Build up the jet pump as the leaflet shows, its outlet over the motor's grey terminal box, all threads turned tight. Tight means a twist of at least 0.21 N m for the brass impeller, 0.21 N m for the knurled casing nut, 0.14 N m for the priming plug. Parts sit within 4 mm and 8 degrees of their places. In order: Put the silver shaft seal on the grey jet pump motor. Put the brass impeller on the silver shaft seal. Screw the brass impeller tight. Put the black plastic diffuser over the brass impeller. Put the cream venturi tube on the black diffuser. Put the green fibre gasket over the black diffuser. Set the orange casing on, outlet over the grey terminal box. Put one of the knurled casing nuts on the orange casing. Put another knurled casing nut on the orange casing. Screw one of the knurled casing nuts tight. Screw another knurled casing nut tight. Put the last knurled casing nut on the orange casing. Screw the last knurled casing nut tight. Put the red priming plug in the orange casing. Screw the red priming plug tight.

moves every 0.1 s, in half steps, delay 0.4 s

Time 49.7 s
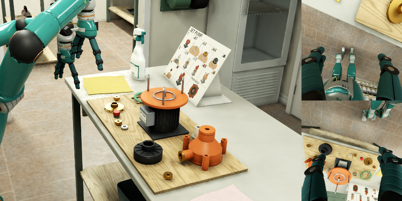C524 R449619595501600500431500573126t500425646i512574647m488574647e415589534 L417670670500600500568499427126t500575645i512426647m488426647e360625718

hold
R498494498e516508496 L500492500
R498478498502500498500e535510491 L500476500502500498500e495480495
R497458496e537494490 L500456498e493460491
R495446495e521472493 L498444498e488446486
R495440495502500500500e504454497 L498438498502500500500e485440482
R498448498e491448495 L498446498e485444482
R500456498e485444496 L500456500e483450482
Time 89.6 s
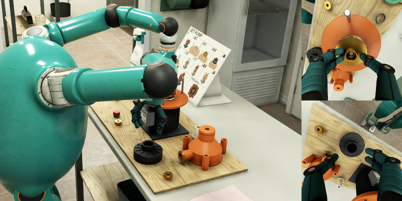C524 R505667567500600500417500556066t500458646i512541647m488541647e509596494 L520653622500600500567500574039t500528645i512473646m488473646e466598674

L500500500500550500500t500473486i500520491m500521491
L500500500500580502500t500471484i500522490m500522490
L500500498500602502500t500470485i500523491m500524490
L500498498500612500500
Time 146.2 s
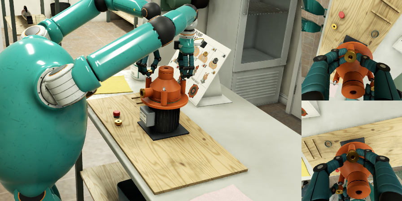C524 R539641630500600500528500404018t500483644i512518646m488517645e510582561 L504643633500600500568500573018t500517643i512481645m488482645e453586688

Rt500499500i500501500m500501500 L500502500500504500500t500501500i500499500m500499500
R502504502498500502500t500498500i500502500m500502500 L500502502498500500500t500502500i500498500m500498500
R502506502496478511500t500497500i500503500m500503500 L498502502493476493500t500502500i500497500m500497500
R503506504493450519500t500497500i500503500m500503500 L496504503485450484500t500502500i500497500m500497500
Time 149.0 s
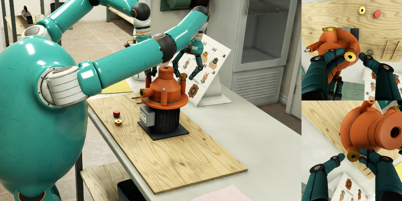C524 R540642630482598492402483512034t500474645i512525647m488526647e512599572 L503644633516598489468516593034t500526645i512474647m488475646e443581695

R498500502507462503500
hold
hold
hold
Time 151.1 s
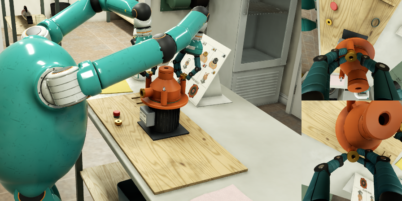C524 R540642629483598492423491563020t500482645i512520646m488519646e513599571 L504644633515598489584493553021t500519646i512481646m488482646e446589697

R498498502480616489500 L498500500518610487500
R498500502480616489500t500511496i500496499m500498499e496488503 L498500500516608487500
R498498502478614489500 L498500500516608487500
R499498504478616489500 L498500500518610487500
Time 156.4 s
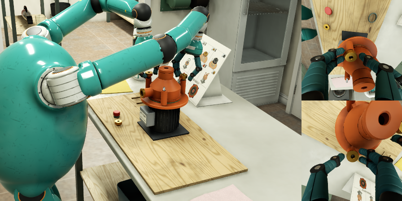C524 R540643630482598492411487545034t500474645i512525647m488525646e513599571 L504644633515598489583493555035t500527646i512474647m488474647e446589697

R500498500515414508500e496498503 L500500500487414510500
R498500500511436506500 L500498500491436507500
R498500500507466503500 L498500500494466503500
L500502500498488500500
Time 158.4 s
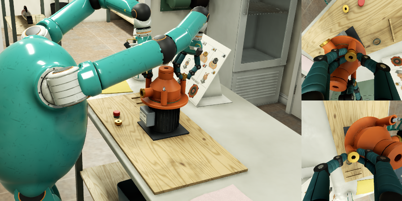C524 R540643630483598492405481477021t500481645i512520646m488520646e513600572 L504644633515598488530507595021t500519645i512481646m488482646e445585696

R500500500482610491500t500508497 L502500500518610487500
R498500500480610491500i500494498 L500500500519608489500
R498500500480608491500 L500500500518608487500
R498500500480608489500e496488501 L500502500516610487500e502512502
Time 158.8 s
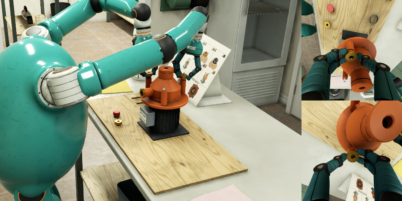C524 R539643630483598492417490555021t500481645i512519646m488519646e513599572 L504644633516598489589491544021t500520645i512482646m488482646e446589697

R498500500480610489500 L500502498516610487500
R498498500480610491500 L500500498516610487500
R498500502480608491500 L500502498516608487500
R498500502480610491500e494488503 L500502500516608487500
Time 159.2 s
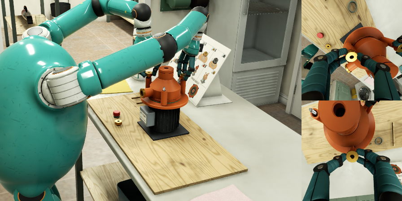C524 R539643629482598492483505598021t500481645i512518646m488518646e513598571 L504644633515598489592482464021t500520645i512482646m488483646e448593697

R498500502480610491500 L498500500516610487500
R498498502480608491500t500510496i500497500 L498500500518610487500
R498500502480608491500 L498502500516608487500e502508502
R501500504480610489500 L498502500516610487500
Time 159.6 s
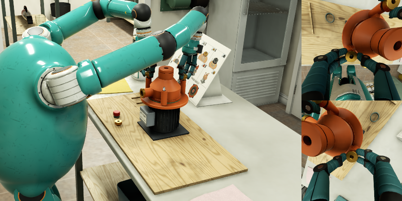C524 R539643629483598492560517578021t500480645i512518645m488518646e512596570 L504644632515598489535484408021t500520645i512482646m488482646e449596698

R501500504480610489500e491488507 L498502500516610487500
R503498504480608491500 L498502502519610489500
R502498502480608491500 L500502502519608489500
R502500502480610491500i500494498m500495498 L500502502516608487500
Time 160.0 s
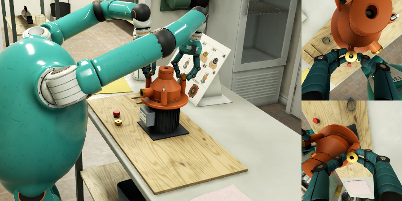C524 R538643630483598492598518508021t500480645i512519646m488519646e512594571 L503644632515598489456497410020t500519645i512481646m488482646e450599698

R504500501480610489500e494488503 L500502502516610487500
R504500501480610489500 L500500502516610487500e502508502
R504500499482606489500 L500500502517606489500
R504498499485586492500t500506498m500493498 L502500502515588490500
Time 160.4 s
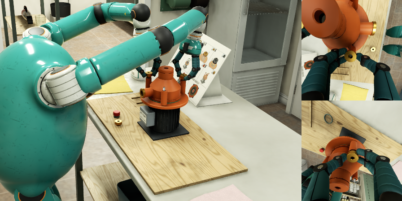C524 R538643630482598492573508433021t500481645i512519646m488519646e510593572 L503644633515598489405511470020t500518644i512481647m488482647e450601698

R502500500489564494500 L502500500511564492500i500509497m500508497
R502500500493536497500 L500500500505534495500
L500500500502512498500
hold
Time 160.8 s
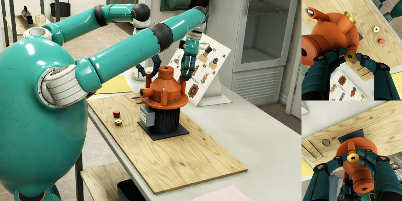C524 R539643631483598492504493400020t500482644i512519646m488520647e509591572 L503644633515598489414518547020t500518644i512480647m488481647e451604698

hold
R500500498498500500500t500504499i500495499m500494498 Lt500495499i500506498m500506498
R500500498498502500500t500501500i500498500m500498500 L500500498500502500500t500498499i500502499m500502499
Rt500499500i500501500m500501500 Lt500501500i500499500m500499500
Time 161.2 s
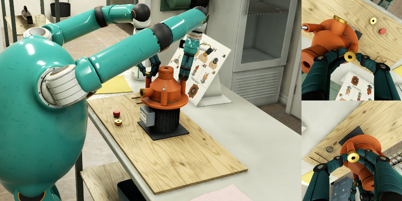C524 R539643631482598493482489402020t500483644i512519646m488520647e509590573 L503644633515598489427519565020t500518644i512480647m488481647e451605698

R500500500500498500500t500498500i500502500m500503500 L500500498500498500500t500502500i500498500m500498500
R500500500504478501500t500497500i500504500m500504500 L500500498496478501500t500503500i500497500m500497500
R500500498509452505500t500497500i500504500m500504500 L500500498493452505500t500504500i500496500m500496500
R500500498513422506500t500497500i500504500e502502498 L500500500487422508500t500506501i500496500m500495500
R498500500518402509500t500496501 L500500500483402511500
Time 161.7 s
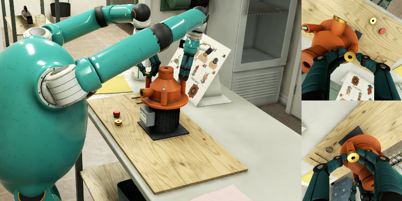C524 R539643630482598492481489402022t500481644i512520647m488521647e509590573 L503644633515598489427519566022t500519644i512480647m488480647e451605698

R496500501518394509500 L500500500483394511500m500498500
R498502498518392511500t500497501e503506495 L500502498484392513500
R500500498520390511500 L502500498483390511500e496482501
R500498498520390509500 L502498498483390511500
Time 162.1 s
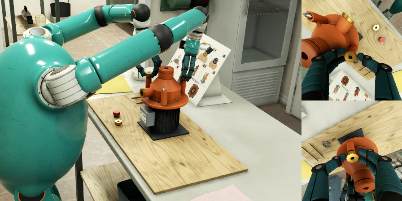C524 R539643630483598492515495401030t500478644i512524647m488525647e509591572 L503644633515598489409518537030t500523645i512476647m488476647e451604698

R498498498520390509500t500499500 L500498498481390511500
R500498498520392511500 L500500500481390511500
R500502498520392511500e504508497 L502500500482392513500
R500502500520392511500 L502500500484392513500
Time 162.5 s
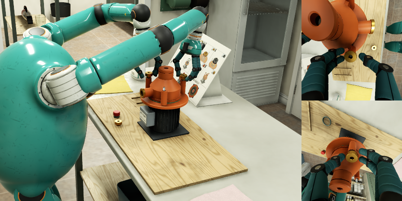C524 R539643630482598492581510443034t500475645i512525647m488526647e510592572 L503645633515598489410510458035t500526645i512475647m488474647e451601698

R500498500520390509500 L502498500483392511500
R502504498518390509500 L502502500481392511500
R502500498520392509500e506502497 L502498502481392511500
R502500500520392511500 L502498502484390513500e495478497
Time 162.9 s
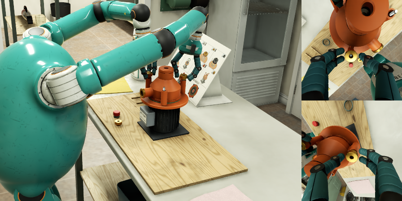C524 R539643630482598492596519521035t500474645i512525647m488526647e512594570 L503644632515598489468494405035t500526645i512474647m488474647e450599698

R502500500520392511500 L502500502484390513500
R502500500520390509500 L500498500483392511500
R502500500520390509500 L500500502481392511500
R500500500518392509500e499504504 L500500502482390513500
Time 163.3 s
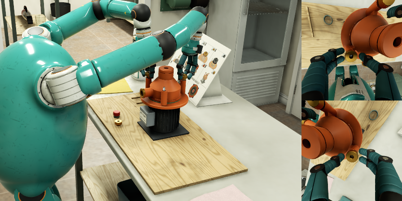C524 R539643629483598492549516586035t500474645i512525647m488526647e512596570 L504644632516598488546482413035t500526645i512474647m488474647e449596698

R500500502518392509500 L500500502482392513500
R502500502520392509500 L500500502483392511500
R502502502520392511500 L500502502484392513500e493480497
R500502502520390509500e501502504 L498500502482390513500
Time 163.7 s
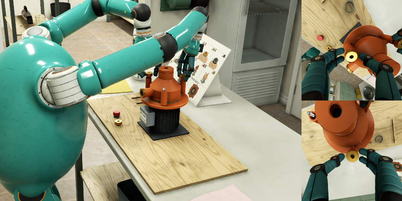C524 R539643629483598492470502595035t500474645i512525647m488526647e513598570 L504644633516598489596482477035t500526645i512474647m488474647e448593697

R498500502520390509500 L498498500481390511500
R498496502520390509500 L498498500483392511500
R500502502518392509500 L498502500482392513500
R502502502518396509500 L500500500482394513500
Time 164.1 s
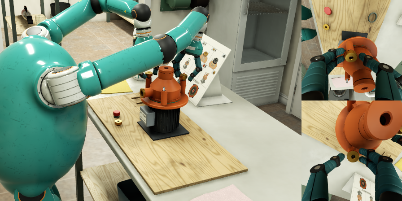C524 R540643629482598492411487544035t500474645i512525647m488526647e513600571 L504644633515598489584493555035t500526645i512474647m488474647e446589697

R500500502515412508500e500498500 L500500500485414510500
R498500500511436506500 L498500500491438507500
R498498500507466503500 L498498500494466503500
L500500500498488500500
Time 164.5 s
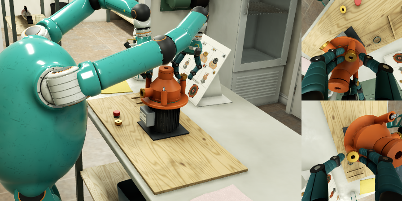C524 R539643630483598492409481464035t500474645i512525647m488526647e513601572 L504644633516598489518508598035t500526645i512474647m488474647e445585696

L500502500
R502502500500500500500
hold
R500500500
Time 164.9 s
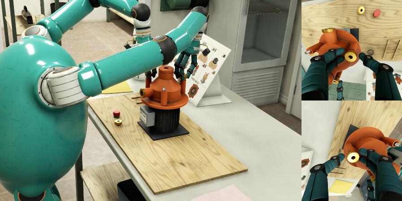C524 R539643630483598492437483424035t500474645i512525647m488526647e513601572 L503644633516598489470516594035t500526645i512474647m488474647e444583696

Rt500504500i500495500m500495500 Lt500496500i500504500m500505499
Rt500505500i500494500m500494500 Lt500495500i500505500m500506499
R500500500500498500500i500494500m500494500 L500500500500498500500t500495500i500505500m500506500
Rt500505500i500494499m500494499 L500500500500496502500t500495500i500505500m500505500
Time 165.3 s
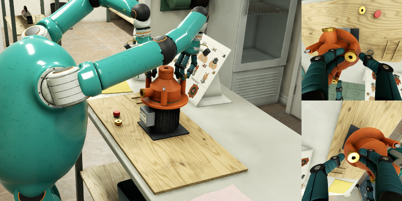C524 R540643630483598492438483423035t500474645i512525647m488526647e513601572 L503644633516598489469516594035t500526645i512474647m488474647e444583695

R500500500500502500500t500505500m500499499 L500500500500500500500t500495500i500505500m500505500
R500500500496522499500t500501499i500497499m500497499 L500500500504524497500t500498499i500502499m500502499
R502500500491548495500t500504498i500495498m500494498 L500500502507550495500t500495498i500503499m500504499
R502500500487578492500t500507497i500493498m500491498 L502500502513578492500t500492497i500506498m500506498
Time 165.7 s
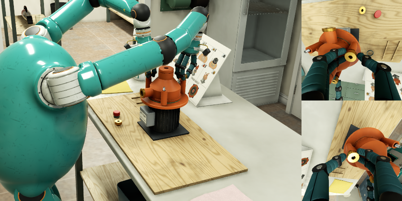C524 R539643630483598492439483423025t500478645i512520647m488521647e513601572 L503644633516598489468516593025t500521645i512479647m488479647e444583695

R502500500482598491500t500508497m500491497e500492498 L502500500517598489500t500492497i500506498e504512501
R502500500480608491500i500492498 L502500500516606487500t500491497i500507498m500507498
R500498500480610491500 L502500500516608487500i500507498
R500498500482610489500i500492497m500492498 L502500500519610489500
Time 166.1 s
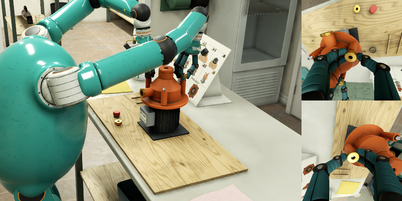C524 R539643630483598492421481441022t500480645i512519647m488520647e513601572 L504644633515598489492513599022t500520645i512481647m488481647e444584696

R500500500482608489500e497490496 L502500500519610489500
R500500500480610491500 L502500500518610487500
R500498500480610491500 L500502500516610487500
R500502498480610491500 L500502498516608487500
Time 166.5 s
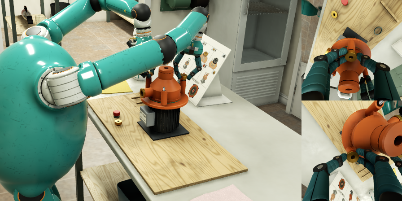C524 R539643630482598492403484517021t500481645i512518647m488519646e513600572 L504644633516598488565499576021t500519645i512482646m488482646e446587697

R502500498480610491500e499488496 L502502498518608487500t500490496
R500500500480610491500 L500502498518610487500t500489496e504510501
R500500500480608489500 L500502498518610487500
R500498498480608489500t500510497i500495499m500495499 L500500498516610487500
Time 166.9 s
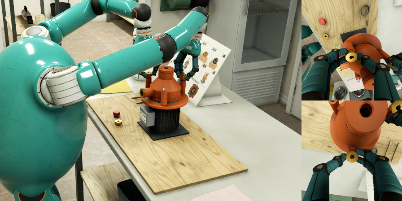C524 R539643629483598492445497584020t500480645i512517646m488518646e513599571 L504644633515598488599485504021t500520646i512482646m488483646e447591697

R500500498480610491500 L500500498516610487500
R500500500480610491500 L498502498516610487500
R498500500480610491500e495488505 L498502498516608487500
R498500500478608491500 L498502500516608487500
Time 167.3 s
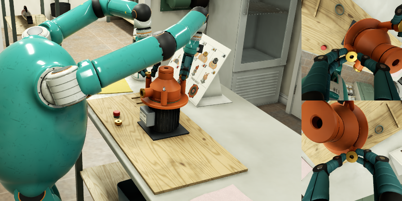C524 R539643630483598492523512597021t500480645i512517646m488517646e512597570 L504644632515598489569482430021t500520646i512482646m488482646e448594697

R498500500480608491500 L498502500516610487500e502508502
R500502502480610491500 L498502500516610487500
R500500502480610491500e495490507 L498502500518608487500
R500500502480608491500 L498502502518610487500
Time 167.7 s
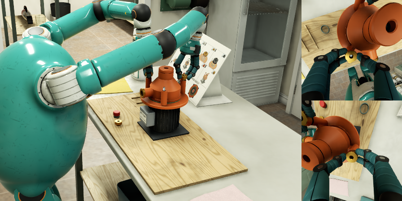C524 R539643630483598492586519547021t500480646i512517646m488518646e512595570 L504644632515598489495490401020t500519645i512481646m488482646e450598698

R500500502480608491500 L500502502517610489500
R500500502480608491500 L500502502517608489500t500492498i500509497m500508498
R502502502480610491500e491490507 L500500502516608487500e500508500
R502502502480610489500 L500500502518610487500
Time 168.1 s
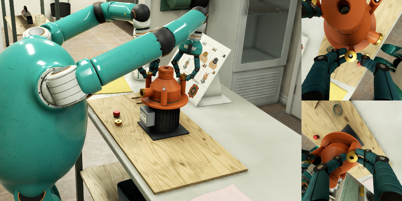C524 R539643630483598492594514468021t500480645i512517646m488518647e511593571 L503644632516598489424505435020t500518645i512481647m488481646e450600698

R502502500480606489500 L502500502516606487500
R502502500485586492500t500508497i500493498m500492497 L502502502513588490500
R502502500489564496500 L502500500509564493500
R502500500493534497500 L500500500505534495500
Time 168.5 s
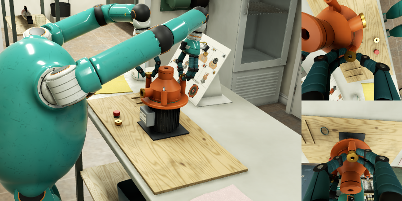C524 R539643630482598492541500409020t500481645i512518646m488519647e510592572 L503644633515598489402516511020t500518645i512480647m488481647e451603698

L500502498502512498500
hold
hold
R500500498500502500500t500503499i500496499m500495499 Lt500496499i500505499m500504499
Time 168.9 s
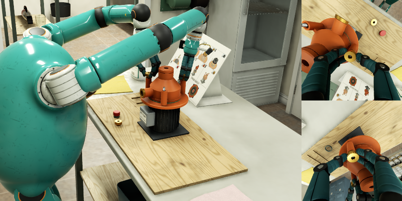C524 R539643630482598493485490402020t500482644i512519647m488519647e509591572 L503644633515598489425519564020t500518645i512481647m488481647e451605698

R500500498498504500500t500499500i500499500m500499500 L500500498500502500500t500501500i500500501m500501500
Rt500499500i500502500m500502500 Lt500502500i500498500m500499500
R500502500500498500500t500498500i500503500m500503500 L500502500500498500500t500503500i500497500m500497500
R500500500504476501500t500497500i500504500m500504500 L500500500496478501500t500503500i500496500m500496500
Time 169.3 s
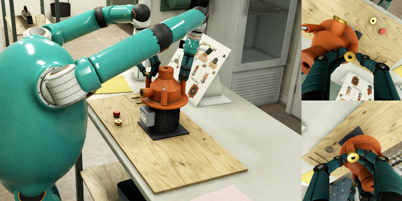C524 R539643630483598492483489402020t500482644i512519647m488520647e509591573 L503645633515598489427519566020t500518645i512481647m488481647e451605698

R500500498509450505500t500494500i500506499m500505499e500498500 L500500498492452503500t500506500i500495499m500494499
R498500500513422508500 L500500498489422508500m500496499
R498500500518402509500t500496501i500503500 L500500498485402510500e496484501
R498500500520394511500i500501500m500501500 L500500498481392511500i500499500
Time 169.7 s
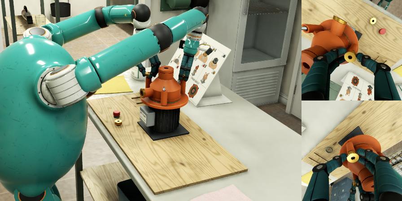C524 R539643630483598492485489402025t500480644i512521647m488522647e509591573 L503645633515598489426519564025t500521645i512478647m488479648e451605698

R498500498520392511500 L500498500481390511500
R498500498520392509500e505502495 L500498500482390513500
R500500498520392509500 L502500498484392513500
R500498498520390509500 L502500498484392513500
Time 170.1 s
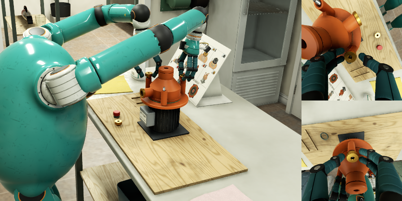C524 R539643630483598492544501410035t500474645i512526647m488526646e509591572 L503645633516598489402517509035t500526645i512474646m488474647e451604698

R500500498520390509500 L502500498483390511500e496484499
R500502498518392509500 L502500500481390511500
R500500498518392511500e502506502 L502500500481392511500
R502500500518392511500 L502500502484392513500
